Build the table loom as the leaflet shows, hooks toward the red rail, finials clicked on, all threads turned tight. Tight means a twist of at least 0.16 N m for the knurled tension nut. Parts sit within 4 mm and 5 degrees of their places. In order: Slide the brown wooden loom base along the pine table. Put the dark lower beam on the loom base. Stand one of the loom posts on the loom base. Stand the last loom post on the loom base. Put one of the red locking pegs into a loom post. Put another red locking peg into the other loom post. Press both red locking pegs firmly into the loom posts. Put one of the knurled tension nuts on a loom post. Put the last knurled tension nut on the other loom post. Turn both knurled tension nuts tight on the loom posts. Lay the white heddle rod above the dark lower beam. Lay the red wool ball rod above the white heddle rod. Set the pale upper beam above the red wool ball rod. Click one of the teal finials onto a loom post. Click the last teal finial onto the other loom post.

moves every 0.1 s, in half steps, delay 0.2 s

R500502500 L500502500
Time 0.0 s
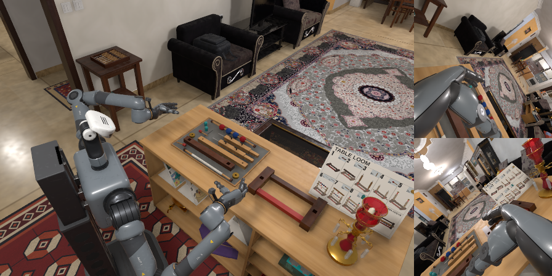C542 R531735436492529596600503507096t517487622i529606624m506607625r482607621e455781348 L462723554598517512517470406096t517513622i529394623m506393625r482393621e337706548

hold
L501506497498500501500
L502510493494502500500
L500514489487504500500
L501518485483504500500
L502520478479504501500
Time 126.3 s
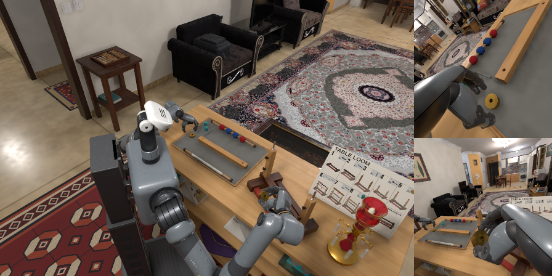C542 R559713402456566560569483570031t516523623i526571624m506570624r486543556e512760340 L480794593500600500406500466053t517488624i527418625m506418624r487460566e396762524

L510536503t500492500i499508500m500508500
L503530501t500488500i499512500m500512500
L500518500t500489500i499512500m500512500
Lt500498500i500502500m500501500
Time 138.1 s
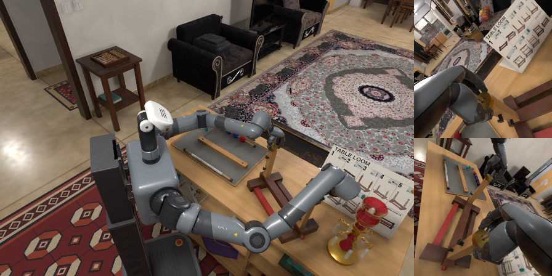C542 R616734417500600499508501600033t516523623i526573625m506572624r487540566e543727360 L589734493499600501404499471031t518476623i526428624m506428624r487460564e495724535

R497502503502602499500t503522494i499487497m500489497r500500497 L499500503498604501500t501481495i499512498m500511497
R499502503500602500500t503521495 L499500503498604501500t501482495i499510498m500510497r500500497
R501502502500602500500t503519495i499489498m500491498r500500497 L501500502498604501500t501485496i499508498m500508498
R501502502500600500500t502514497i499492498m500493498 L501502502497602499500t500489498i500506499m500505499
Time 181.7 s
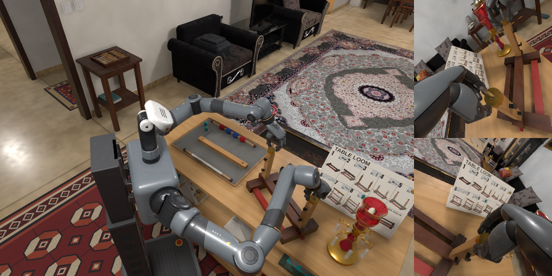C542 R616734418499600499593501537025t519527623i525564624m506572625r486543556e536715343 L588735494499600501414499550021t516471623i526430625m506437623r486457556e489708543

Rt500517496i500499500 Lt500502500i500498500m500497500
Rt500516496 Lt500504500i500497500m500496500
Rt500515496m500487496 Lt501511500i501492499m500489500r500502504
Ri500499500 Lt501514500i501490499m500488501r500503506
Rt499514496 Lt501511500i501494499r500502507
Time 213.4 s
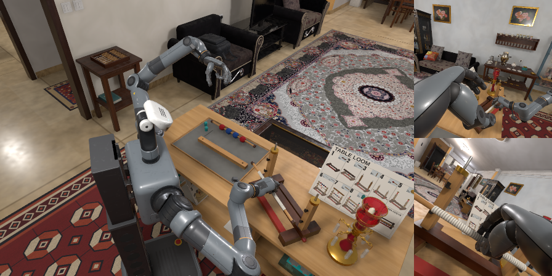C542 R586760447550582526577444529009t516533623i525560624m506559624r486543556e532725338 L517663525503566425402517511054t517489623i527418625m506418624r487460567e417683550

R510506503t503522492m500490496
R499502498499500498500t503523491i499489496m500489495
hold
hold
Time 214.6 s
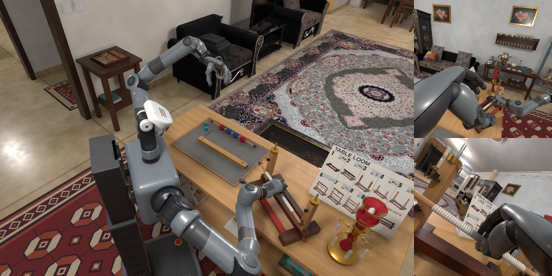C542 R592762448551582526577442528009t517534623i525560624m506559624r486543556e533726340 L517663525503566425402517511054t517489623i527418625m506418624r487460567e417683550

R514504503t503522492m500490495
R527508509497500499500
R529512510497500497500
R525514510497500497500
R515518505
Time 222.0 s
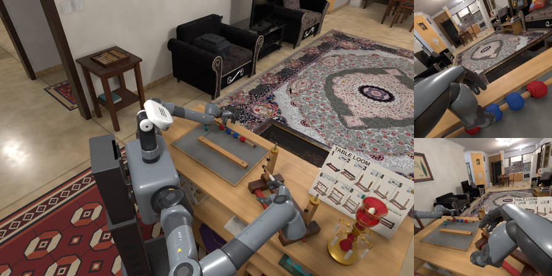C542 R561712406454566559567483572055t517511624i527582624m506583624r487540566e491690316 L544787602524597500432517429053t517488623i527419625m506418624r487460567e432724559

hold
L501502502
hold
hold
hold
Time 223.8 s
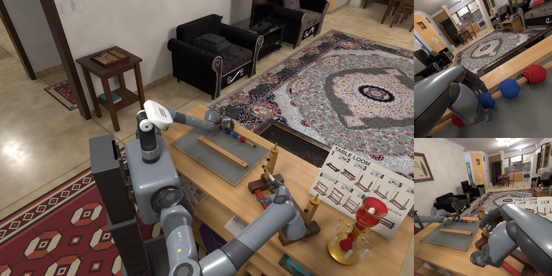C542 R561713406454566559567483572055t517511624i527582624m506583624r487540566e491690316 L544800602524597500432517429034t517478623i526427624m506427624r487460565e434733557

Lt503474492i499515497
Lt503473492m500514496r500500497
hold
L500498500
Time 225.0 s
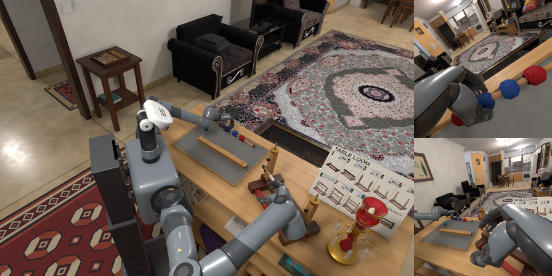C542 R561712406454566559567483572055t517511624i527582624m506583624r487540566e491690316 L541786587522598502427518434033t517478623i526428625m506428624r487458557e426719559

L498484396507514502500
L504484396506514500500
L510482394506514498500
L513482397506512498500
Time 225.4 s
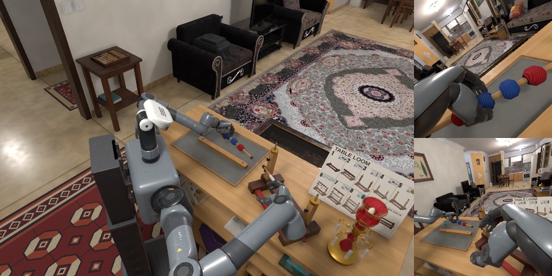C542 R561713406454566559567483572055t517511624i527582624m506583624r487540566e491690316 L540782564522597505420521443033t517478623i526428625m506428624r487458556e423717558

L518478398505512496500e520514503
L520476399507512495500
L523474400507512495500
L524474402506512493500
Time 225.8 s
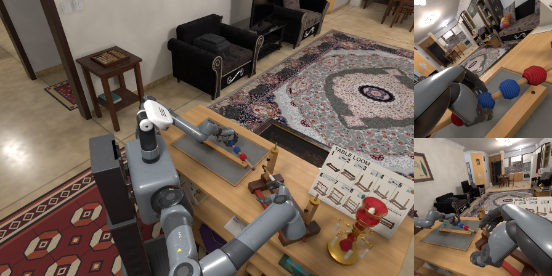C542 R561713406454566559567483572055t517511624i527582624m506583624r487540566e491691316 L543776542525596508416526452033t517478623i526428625m506428624r487458556e427722559

L524472402507512491500
L526470403507510489500
L529468404507510489500e566540488
L529468406507510489500e571534485
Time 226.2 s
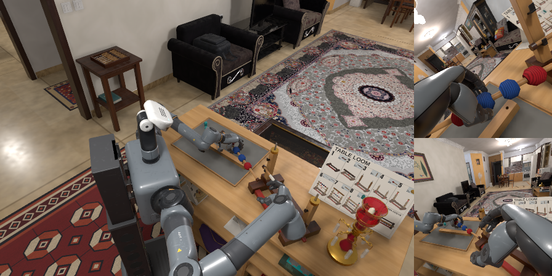C542 R561712406454566559567483572055t517511624i527582624m506583624r487540566e491690316 L549769520532594510415534460033t517478623i526428625m506428624r487458556e437734557

L529464406506510487500e576536476
L528464409504508488500e579534471
L531462410503508486500e582526468
L531460410505508483500e582520463
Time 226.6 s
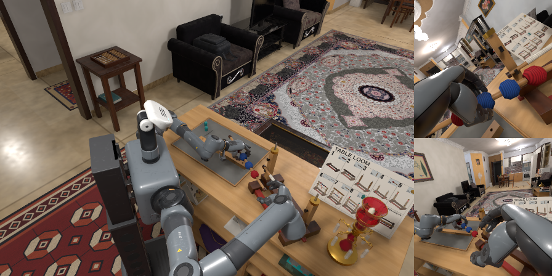C542 R561713406454566559567483572055t517511624i527582624m506583624r487540566e491690316 L556761499541590512416543468033t517478623i526428625m506428624r487458556e454743552

L531460412504508482500e580516458
L533460411504508482500e578512452
L534460413501506480500e577506448
L537458414501506478500e574500447
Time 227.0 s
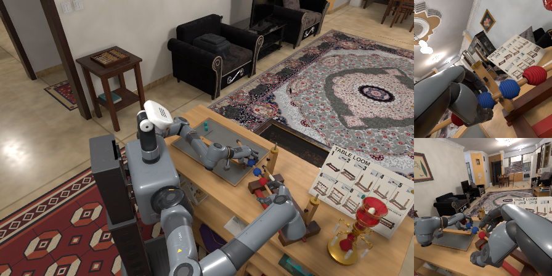C542 R561712406454566559567483572055t517511624i527582624m506583624r487540566e491691316 L563752479553584513420555474033t517478623i526428625m506428624r487458556e471747542

L542460416500506477500e569496445
L548464421498506477500e562492443
L556472432496504478500e555490446
L562484447497504480500e543490454
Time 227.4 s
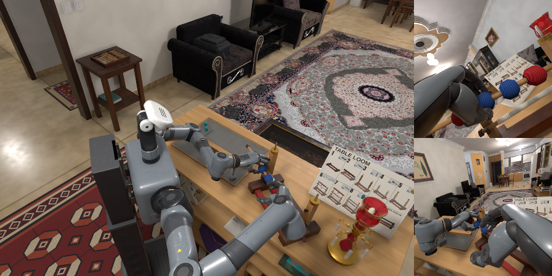C542 R561712406454566559567483572055t517511624i527582624m506583624r487540566e491690316 L573742461567573511430567477033t516478623i526429625m506428624r487458556e486747530

L562502477497504486500e528490471
L556516503497502492500e513492489
L533514509
hold
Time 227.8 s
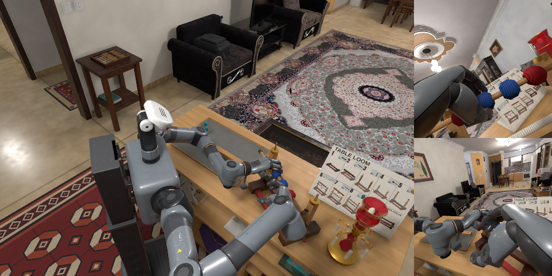C542 R561713406454566559567483572055t517511624i527582624m506583624r487540566e491690316 L587741454574566508437574477033t516478623i526429625m506428624r487458556e493746523

L500502504500500500500
L499502503
L503504501
L513506506
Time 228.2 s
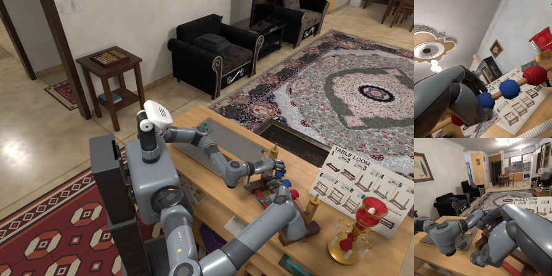C542 R561712406454566559567483572055t517511624i527582624m506583624r487540566e491690316 L588741455575566508437574477033t516478623i526429625m506428624r487458556e493746523

L522510509497498499500
L525514510497498497500t505472492r500499500
L520518508
L512522504
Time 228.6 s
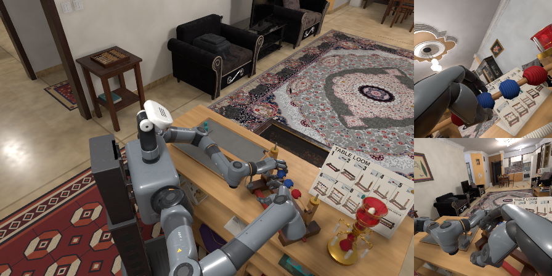C542 R561713406454566559567483572055t517511624i527582624m506583624r487540566e491690316 L592743456575565508438575476033t517478623i526429625m506428624r486458556e493746522

L503522501
L500522500
L500520500
Lt503473492
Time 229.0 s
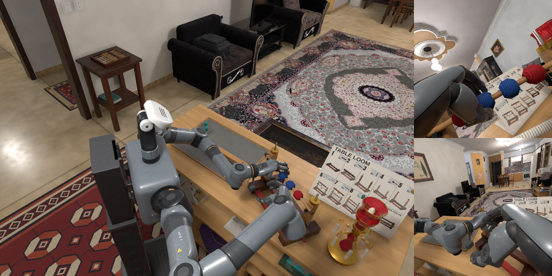C542 R561712406454566559567483572055t517511624i527582624m506583624r487540566e491690316 L594748457575565508438575476033t518478623i526428625m506428624r486457556e492748522

L499506503
hold
L500502500
Lt502480495i499510498m500510497e505490502
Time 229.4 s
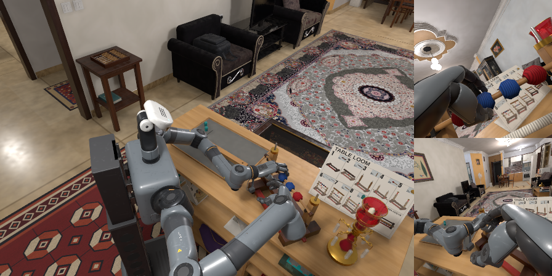C542 R561713406454566559567483572055t517511624i527582624m506583624r487540566e491690316 L594749457575565508438575476033t517478623i526429625m506428624r486457556e492748522

L500502500t501493499i500503499m500503499
Lt500501500i500499500m500499500
L500504500t500501500i500499500m500499500
Lt500501500i500498500m500498500
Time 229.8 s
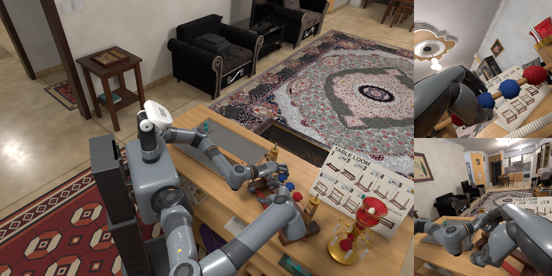C542 R561712406454566559567483572055t517511624i527582624m506583624r487540566e491690316 L594749457575565508438575476037t517480624i526427625m506427624r486457556e492747522

Lt500502500i500498500m500498500
Lt500506500i501495500m500495500r500501502
Li500495500m500494500r500501505
Lt500504500m500497500r500503507
L496498500m500499500r500502507
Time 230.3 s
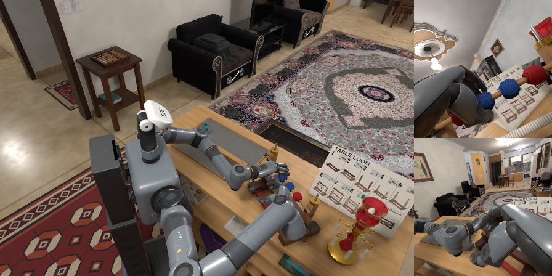C542 R561713406454566559567483572055t517511624i527582624m506583624r487540566e491690316 L594749457575565508438575476044t517484624i526423625m506423625r487458557e492748522

L480484499t500504500i500496500m500497500r500501505
L462470501498498501500t500501500i500499500m500499500r500500503
L449466517495498504500
L442472540492496507500m500501500r500500501e472496540
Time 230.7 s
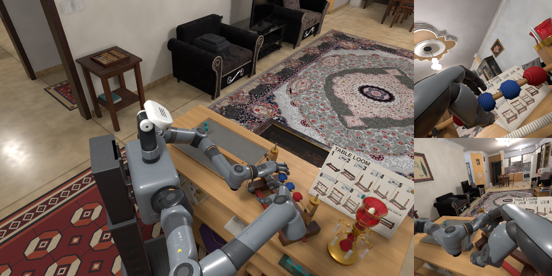C542 R561713406454566559567483572055t517511624i527582624m506583624r487540566e491690316 L591747456575565508438575476052t517488624i527419625m506419625r487460565e491748523

L445486565489492510500t500499500e459496551
L448500585487490516500e446500556
L451510593483490517500e437502555
L450516591483490517500e430502553
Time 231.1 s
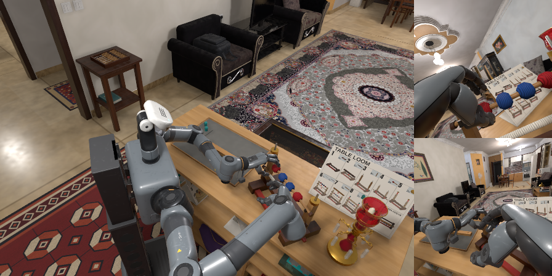C542 R561712406454566559567482572055t517511624i527582624m506583624r487540566e491690316 L579742467571570506435568468051t517487624i527420625m506420625r487460567e482748534

L452520590485490516500e427498550
L452522590485490516500e424492547
L451526588484490514500e418486545
L451530588484490514500e415482540
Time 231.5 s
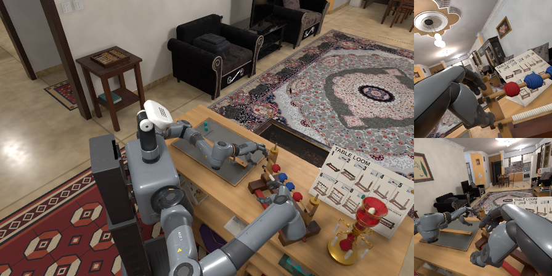C542 R561713406454566559567483572055t517511624i527582624m506583624r487540566e491691316 L568745487561579501429555455050t517487624i527420625m506420625r487460567e465748545

L453532587485490516500e414476534
L453534586487490516500e413468530
L455536585486490514500e412460526
L455540585486490514500
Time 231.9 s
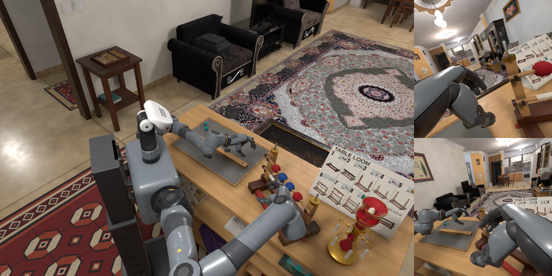C542 R561712406454566559567482572055t517511624i527582624m506583624r487540566e491690316 L557752506551586495427540444050t517487624i527420625m506420625r487460567e444744553

L455542585486490514500
L455544585487490516500
L456546582487490516500e432440506
L456550582486490514500
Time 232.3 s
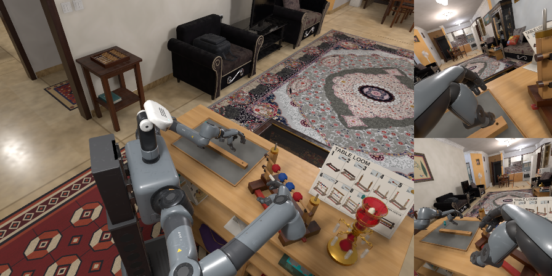C542 R561712406454566559567483572055t517511624i527582624m506583624r487540566e491691316 L546760525543590488428525435050t517487624i527420625m506420625r487460567e425734556

L457554580486492514500
L458556577486492514500
L464560569487492511500
L469566560491492510500
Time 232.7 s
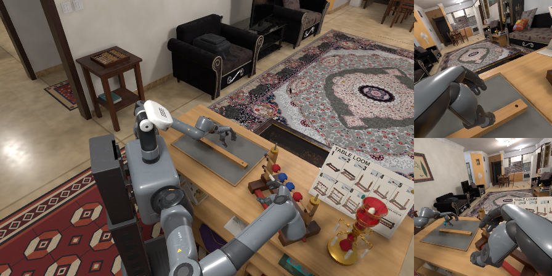C542 R561712406454566559567483572055t517511624i527582624m506583624r487540566e491691316 L536771542533592480431510429050t517487624i527420625m506420625r487460567e413724555

L478570540495496508500e492506496
L489568521498498505500e497518497
L496542508
L501514502
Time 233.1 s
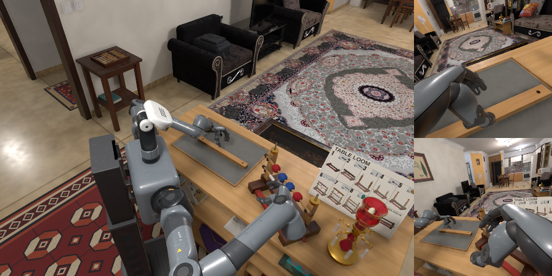C542 R561712406454566559567483572055t517511624i527582624m506583624r487540566e491691316 L530786553528593475433500426050t517487624i527420625m506420625r487460567e411726554

L500502500500500500500
hold
hold
L500524500
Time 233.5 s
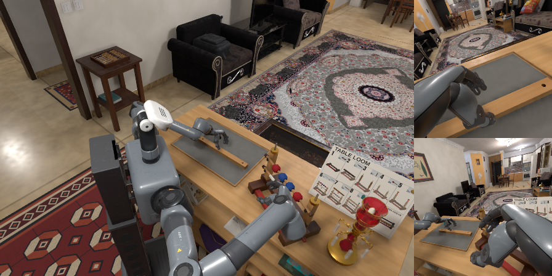C542 R561712406454566559567483572055t517511624i527582624m506583624r487540566e491691316 L530789554528593475434500425050t517487624i527420625m506420625r487460567e411727554

L499544498
L499546498
L498540501t500497500i500503500m500503500
L499534503t500492500i499508500m500508500
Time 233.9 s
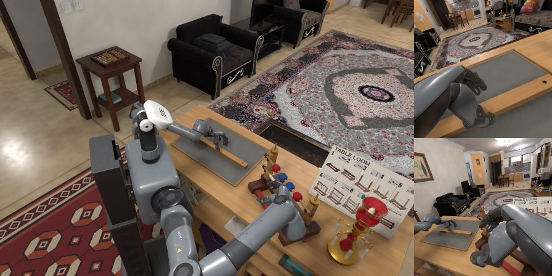C542 R561712406454566559567483572055t517511624i527582624m506583624r487540566e491691316 L530794554528593475433500425050t517487624i527420625m506420625r487460567e411733553

L501528502t500488500i499512500m500512500
L502518499t500489500i499512500m500512500
Lt500491500i499505500m500505500
L500502500t500500499i500501500m500500499
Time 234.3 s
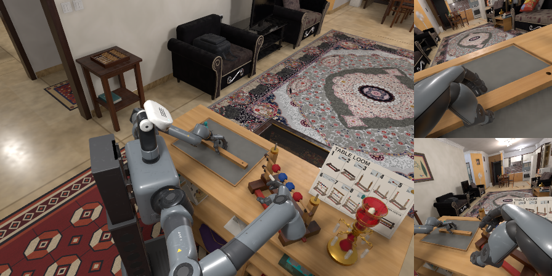C542 R561712406454566559567483572055t517511624i527582624m506583624r487540566e491691316 L529801554528593475433500425033t517479624i526429625m506429625r487460567e411737551

Lt501489497i500505498m500504498r500500499
Lt502479494i499511497m500510496r500500497
Lt503472491i499514496m500514495
L500502500i499514496r500500497
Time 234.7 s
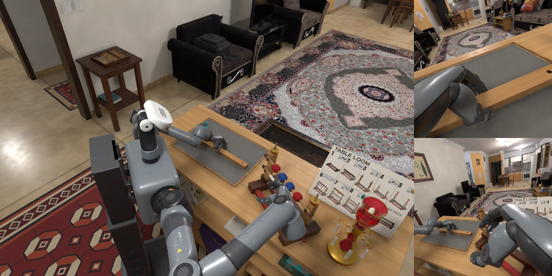C542 R561713406454566559567483572055t517511624i527582624m506583624r487540566e491691316 L530801554528593475433500425029t517477623i526431625m506431624r487460565e411738551

Lt503472491i499515496m500514495r500500497
Lr500500497
Lr500500497
L500498500r500500497
